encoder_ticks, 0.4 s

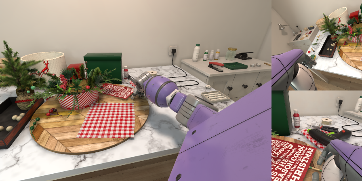R joints 68 62 -15 54 34 -53 78, 565 -700 758, 47 4 -88, 9 -100 0, 11, tips 18 29 106, 18 65 107, 6 44 74, -10 40 66. L joints 162 9 -70 97 92 -110 88, 414 -69 1141, 0 0 -100, -100 0 0, 96, tips 15 12 123, 21 -106 124, 4 -106 125, -13 -107 122. Torso joints 276. Camera 172 -77 1187, 46 -75 -47, -85 -52 0
2824,2751,1873,2667,2435,1447,2939,11,18,29,106,18,65,107,6,44,74,-10,40,66,3889,2153,1249,3154,3091,801,3051,96,15,12,123,21,-106,124,4,-106,125,-13,-107,122,276

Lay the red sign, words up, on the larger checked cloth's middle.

2825,2749,1872,2664,2435,1449,2938,3,17,34,106,18,59,108,6,43,74,-10,40,66,3889,2152,1249,3153,3091,801,3051,96,15,12,123,21,-106,124,4,-106,125,-13,-107,122,276
